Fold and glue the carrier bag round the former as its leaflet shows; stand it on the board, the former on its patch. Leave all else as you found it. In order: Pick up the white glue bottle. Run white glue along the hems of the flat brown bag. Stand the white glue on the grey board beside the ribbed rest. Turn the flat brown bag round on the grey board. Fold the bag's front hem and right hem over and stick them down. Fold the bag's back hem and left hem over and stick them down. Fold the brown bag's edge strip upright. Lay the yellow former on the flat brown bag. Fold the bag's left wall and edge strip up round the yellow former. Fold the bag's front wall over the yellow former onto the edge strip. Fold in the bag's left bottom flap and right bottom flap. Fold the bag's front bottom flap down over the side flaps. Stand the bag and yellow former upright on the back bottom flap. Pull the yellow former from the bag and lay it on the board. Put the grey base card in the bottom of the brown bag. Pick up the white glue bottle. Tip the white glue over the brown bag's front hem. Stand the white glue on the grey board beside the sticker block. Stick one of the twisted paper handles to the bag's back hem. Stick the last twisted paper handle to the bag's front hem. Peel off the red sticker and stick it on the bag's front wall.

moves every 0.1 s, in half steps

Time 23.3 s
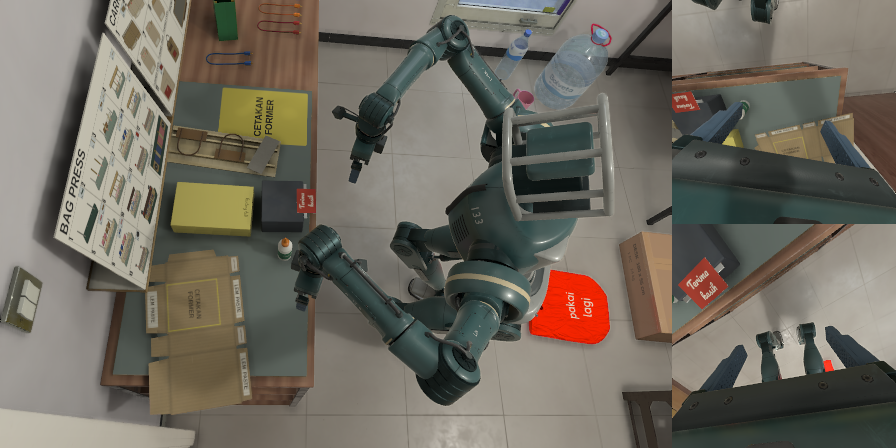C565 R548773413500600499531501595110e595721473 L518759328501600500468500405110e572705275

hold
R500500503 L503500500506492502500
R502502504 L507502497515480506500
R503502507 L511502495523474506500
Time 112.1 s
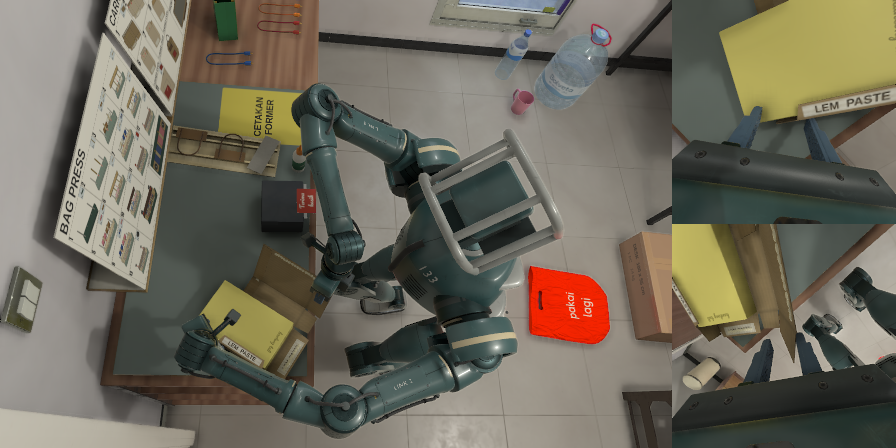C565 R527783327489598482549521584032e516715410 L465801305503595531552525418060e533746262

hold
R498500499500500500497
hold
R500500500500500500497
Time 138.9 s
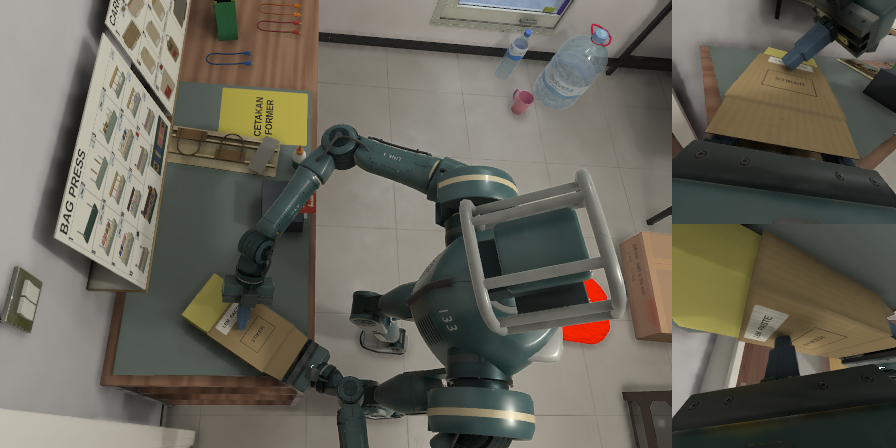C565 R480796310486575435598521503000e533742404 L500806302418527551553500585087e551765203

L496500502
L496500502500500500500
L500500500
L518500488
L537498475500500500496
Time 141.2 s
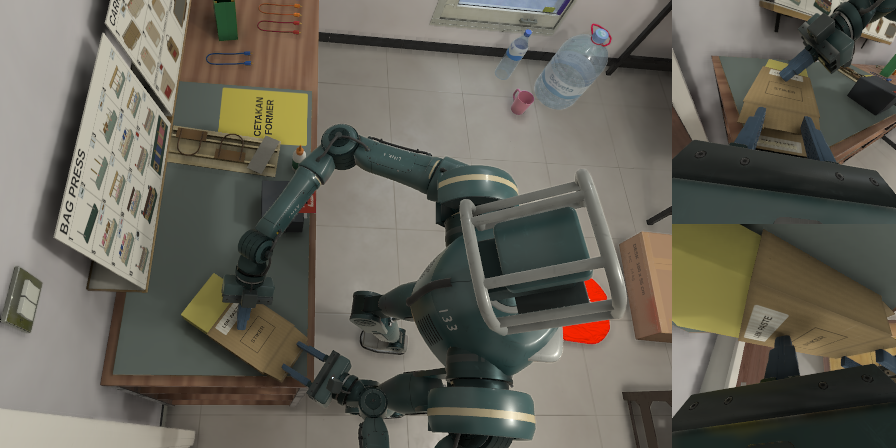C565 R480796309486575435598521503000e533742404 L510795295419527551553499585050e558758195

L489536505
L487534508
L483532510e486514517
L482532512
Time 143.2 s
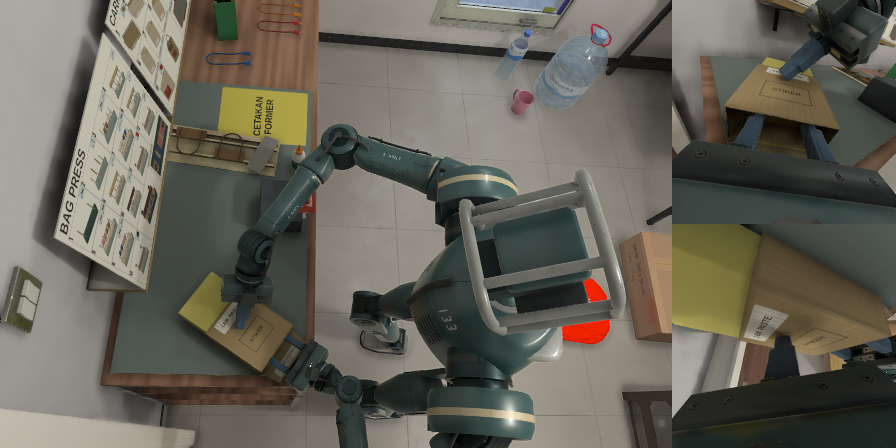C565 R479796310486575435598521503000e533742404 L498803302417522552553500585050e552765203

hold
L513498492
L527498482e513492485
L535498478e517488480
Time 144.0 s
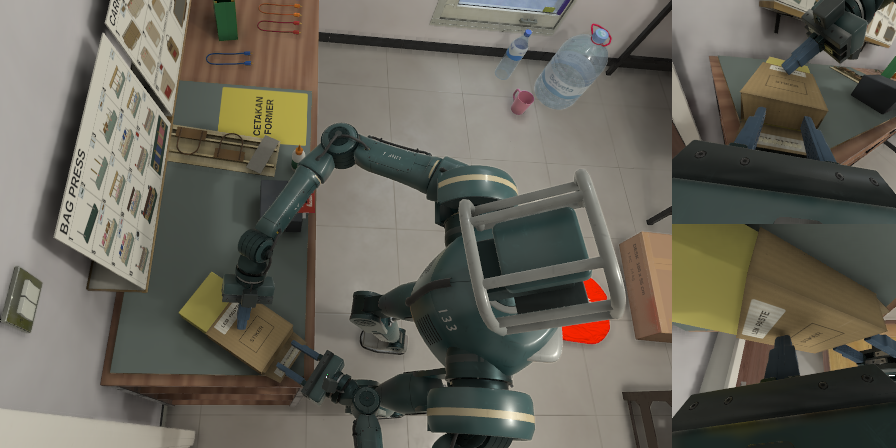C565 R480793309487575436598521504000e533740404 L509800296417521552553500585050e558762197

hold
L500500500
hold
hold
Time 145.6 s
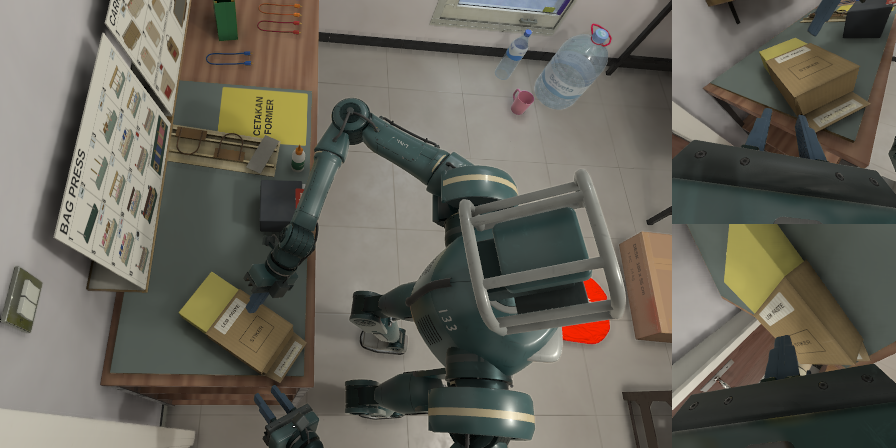C565 R485787319455573449573563527000e538732415 L496797274444542572582540540034e568738183

R499500512507496507500 L480502491488516506500e518534503
R499498509504496505500 L485500494491512506500e517534504
R499500509504496505500 L483496496493510507500e509526504
R499500512504498505500 L482496497491510509495e501520506
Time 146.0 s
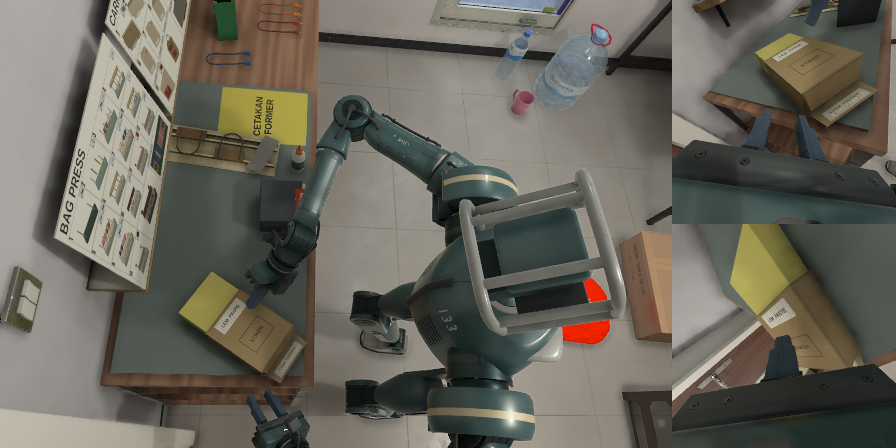C565 R484787321453573450569565531000e538730416 L493797272449544574583547530030e571744183

R498500513505496506500 L473496496488516511500
R496502519509494509500 L465496498484524516496
R493502524511492508500 L457496499482528519500
R492502526510492507500 L456496503480530518495
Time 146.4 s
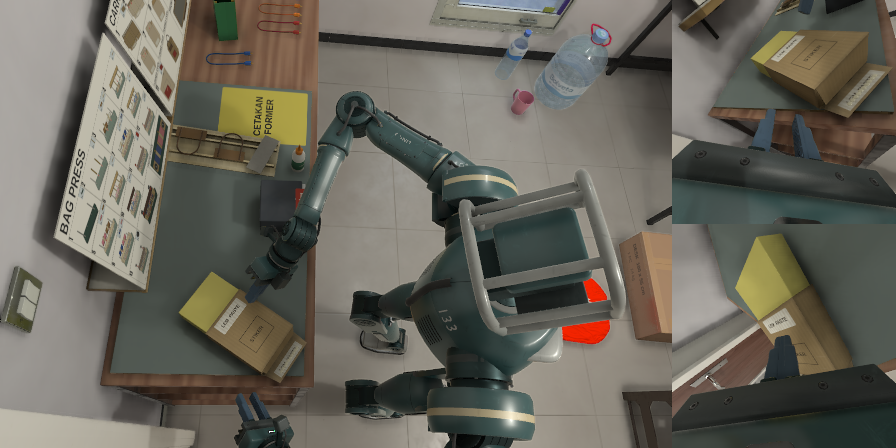C565 R483787325452574453564567538000e540729418 L485796272457548576581558509021e568750186

R492502526509492504500 L457496506479528519500
R493506524508492503500 L457498509481528521496
R491506523508492503500 L458498512481528521500
R488506524507492500500 L458498512481528521495
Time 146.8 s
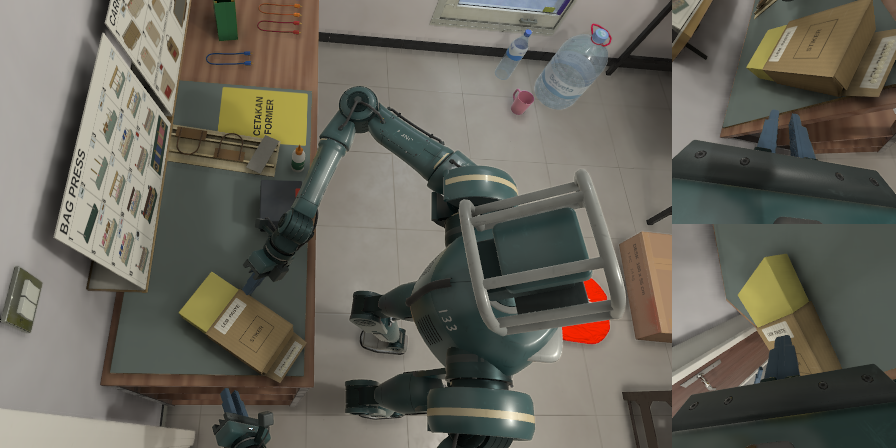C565 R481788330453575454560566545000e541727420 L476796274466553577571569484012e559755192

R488506524508492499500 L458500515482528522500
R490506522507492497500 L459500517482528522497
R490508522507492497500 L461500521482528522500
R488508521506492495500 L462500522482528522500
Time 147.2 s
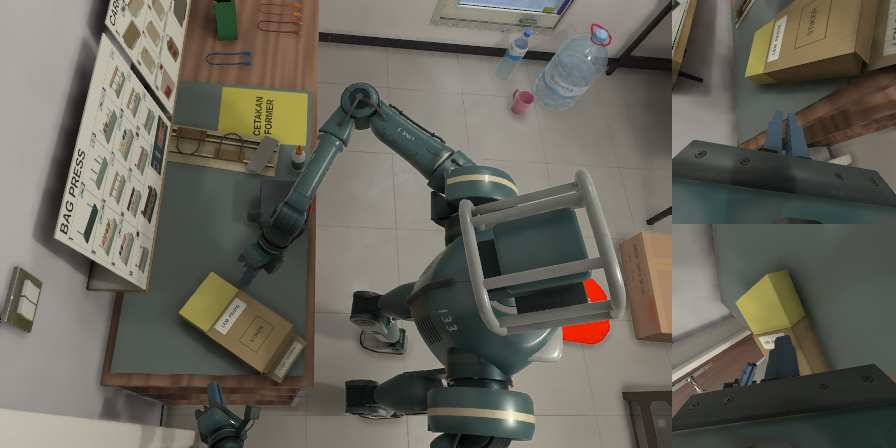C565 R479790335457578455558562552000e542725421 L468796278473558577554575462007e550758200

R488510521506492495500 L464502524481528521500
R487508518505492493500 L464502524481528521493
R487510518506492492500 L466502525482530522500
R486508517506492492500e493494493 L466502528482530522500
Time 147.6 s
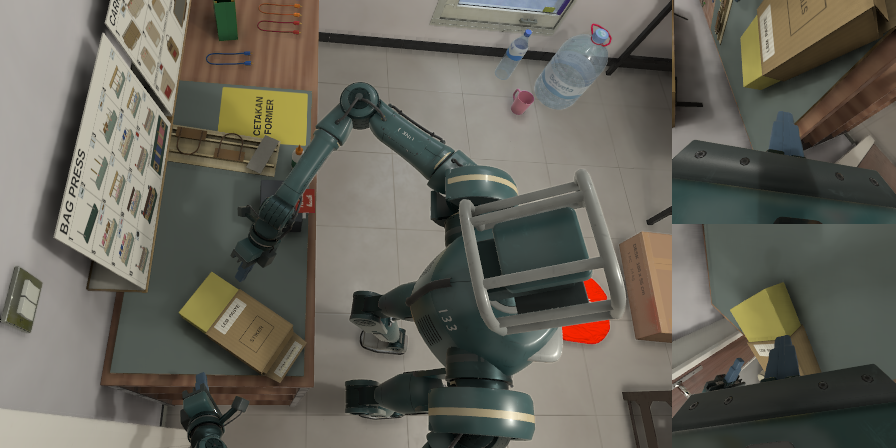C565 R477792338464582456558557558000e541724420 L460797283480564574532576443000e540758209

R486510517504492491500e493496493 L469502530482528522500
R486510517502492490500e493500493 L471502531482528522500
R487510518504492488500 L471502531483528520500
R487508515504492488500 L473504532482530519500
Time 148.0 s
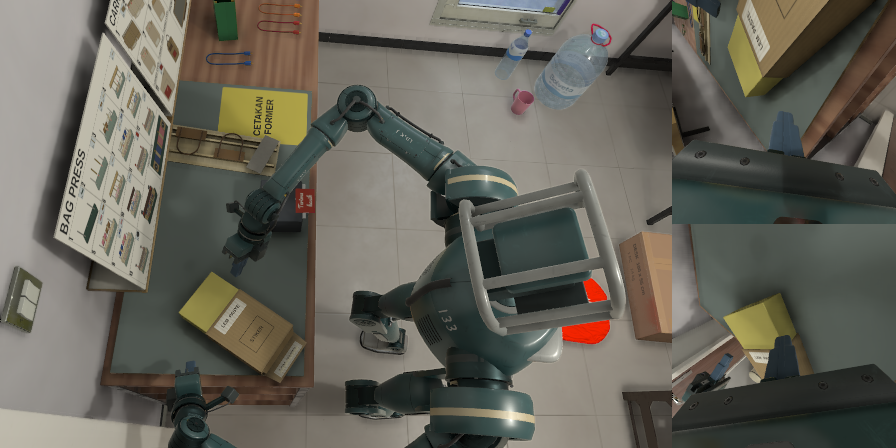C565 R474793342473586456559551563000e540724418 L454797289485571569507571430000e531757219

R486510512504492488500 L474504533482530519500
R486510512502490487500 L476504534481530521500
R486512512500490486500 L478504536481528521500
R486510510500492486500 L479504537482528519500
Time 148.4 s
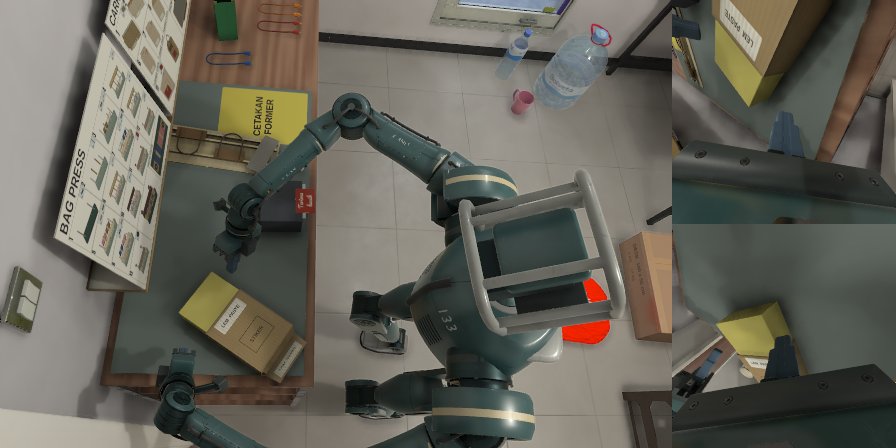C565 R471796344485588455559544567000e537727415 L449798297489578562481560422000e524753230

R486512510501492484500 L479504537482530519500
R486510510501492484500 L482506536482532519500
R487510508500492483500 L485506539482530519500
R488508506499492484500 L486506537481528516500
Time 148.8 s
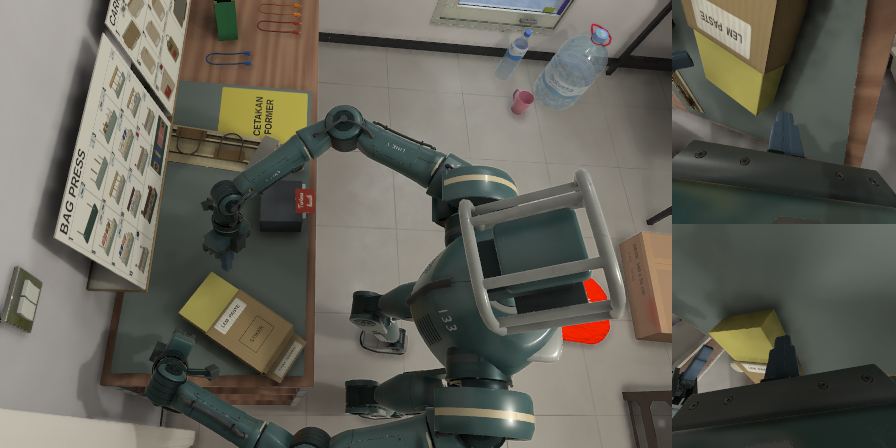C565 R468798346498589455560537571000e533730409 L446799304491584554457545422000e519749242

R490506503498494489500 L490502528488520511500
hold
L500500500499502502500
hold
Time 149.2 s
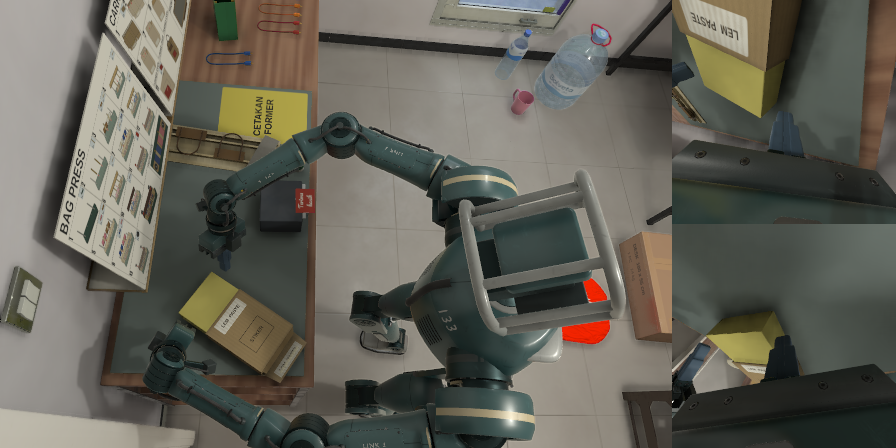C565 R468798346502589454560535572000e532732405 L445799307492586551450540424000e517747248

hold
hold
R495504504500498493500 L494504515493510507500
R489506505499496487500 L492506529486520512500
R492506501498496489500 L493504527489518509500
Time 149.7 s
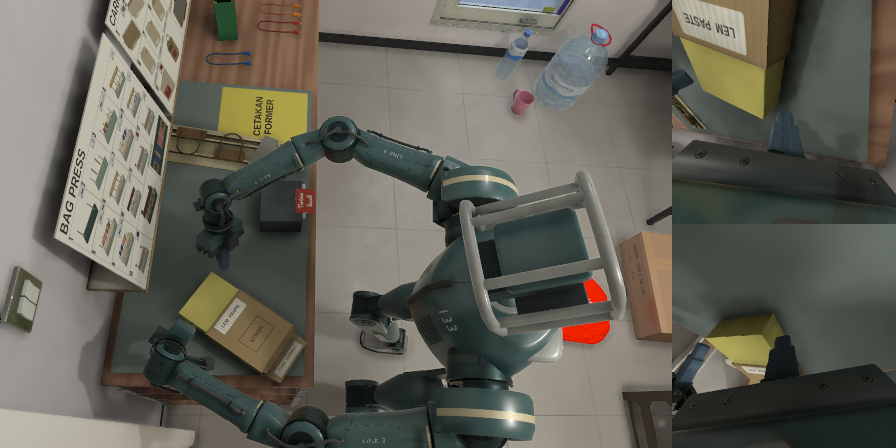C565 R467799347507589454561533572000e530733402 L444800310491588547443535426000e517745253

hold
hold
hold
R493520493 L506518509
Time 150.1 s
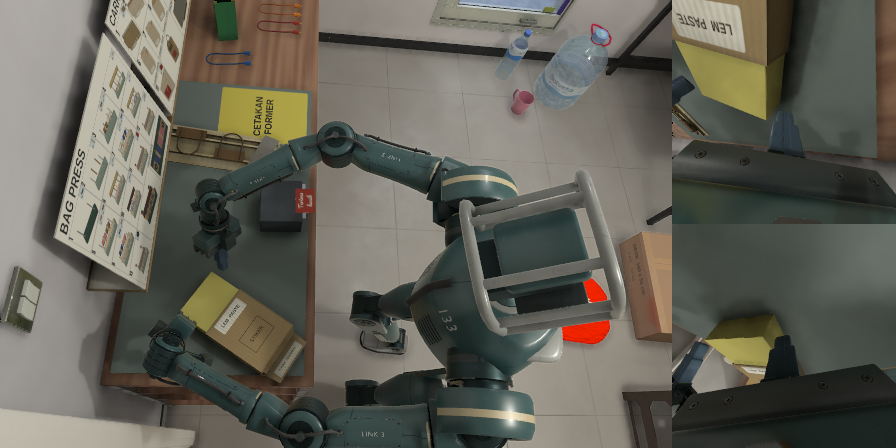C565 R466799347509588454561532573000e529733400 L444800311492588546440532427000e516744255

R486534485500498500500 L510534517
R486528478 L512530521
R487510481 L511510520
R494500488
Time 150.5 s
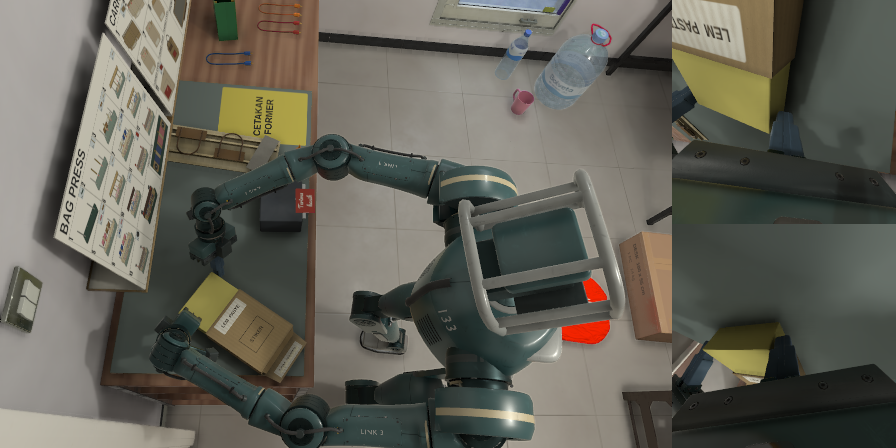C565 R464804343510588454560532573000e527737393 L445805314491589546440532427000e517747257

hold
hold
R501474491506500512500 L508476506508500510500e502504448
R506450487514500522500 L513450502515500520500
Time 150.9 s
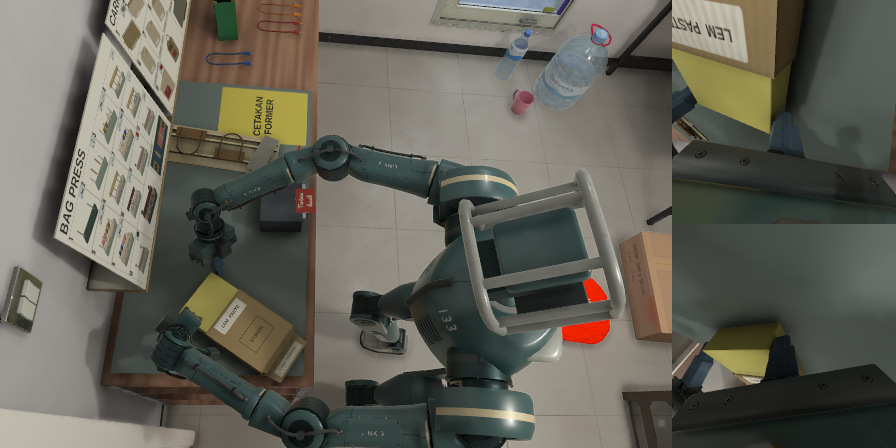C565 R464803343508589456560531574000e528735394 L445804314488588546440531426000e517748253

R513432485518500530500 L522434496520502527500
R516426484519500533500 L524426497523502530500
R516424484518500534500e518418537 L524424497523502530500
R517424483518500534500 L524426497524502532500
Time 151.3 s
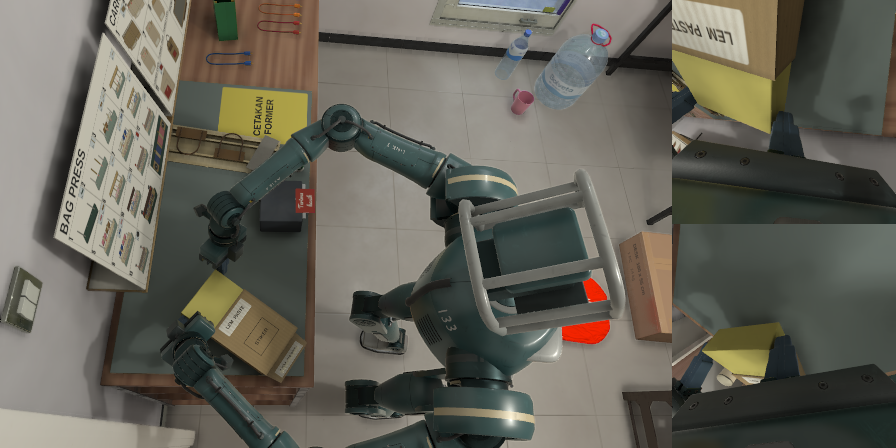C565 R467789341488594470552532579000e531720404 L449790312470577557434527430000e522750232

R518426481518500534500 L525428496524504532500
R518428481518500534500 L525430496524504532500
R513432485519500535500 L521432498523502533500
R505438489519500535500 L513438502523502533500
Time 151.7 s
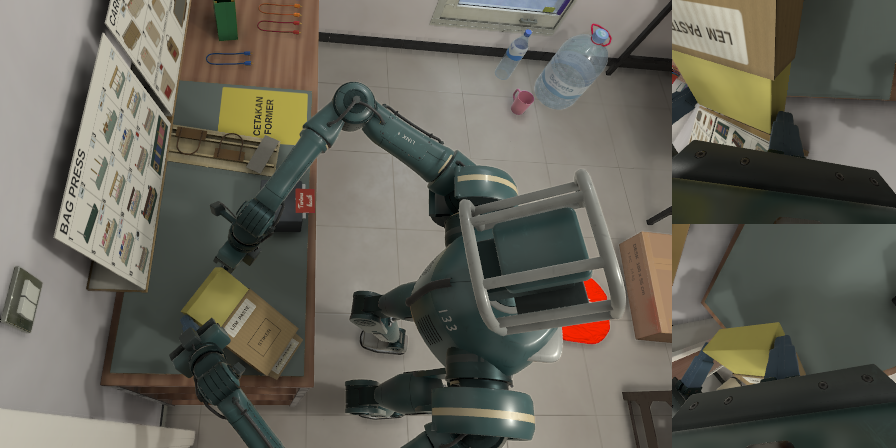C565 R470775339465592484545532584000e534706406 L452776310454558567428520434000e529752219

R501442491518498534500 L508444506523502533500e523510470
R500442493518498534500 L507444507523504533500
R502448494520498534500 L510448507521504532500
R501454491519498535500e506458477 L509454504523502533500
